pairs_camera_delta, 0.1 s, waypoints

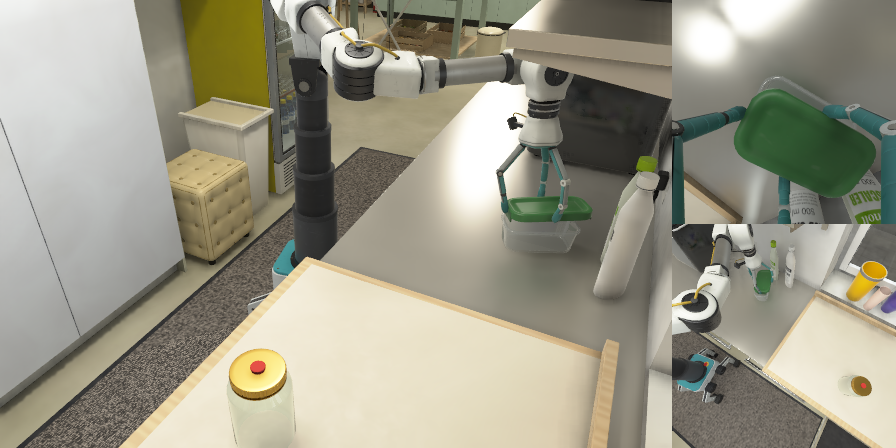R 429 -36 1149, 6 90 43, 100 -3 -8, 106, tips 0 -57 199, 52 30 199, -53 31 200. Base. Camera 698, -1 -84 -54

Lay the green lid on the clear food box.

position x=-6 y=+6 z=+23 rotation rx=+0.3 ry=+0.6 rz=+0.6 grip=-15 thumb thumb_x=+0 thumb_y=+19 thumb_z=-1 index index_x=-32 index_y=-14 index_z=-3 middle middle_x=+32 middle_y=-15 middle_z=-3 | base forward=+0 left=+1 turn_left=+0.0
